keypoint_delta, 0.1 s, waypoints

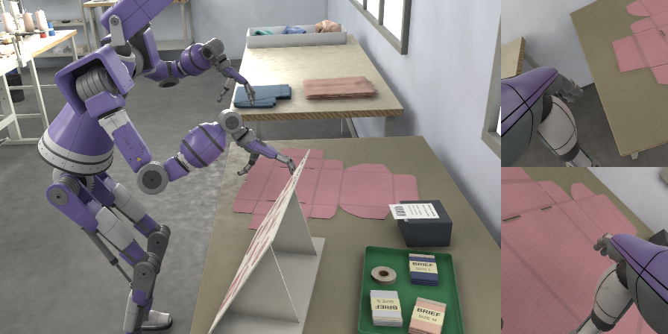R 11 727 1467, -1 100 -5, 100 1 4, 96, tips 15 -36 106, 21 130 107, 4 131 108, -13 131 104. L -88 620 1918, -12 97 -20, -99 -14 -6, 96, tips 15 21 118, 21 -108 123, 4 -108 125, -13 -109 121. Base. Camera 1579, -2 43 90, 100 5 0

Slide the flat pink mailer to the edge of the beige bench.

R521510523503501500502499502t500500501i500501500m500500500r500500500 L528505529498484459494497474t500493504i500502501m500502501r500502501 B500500500
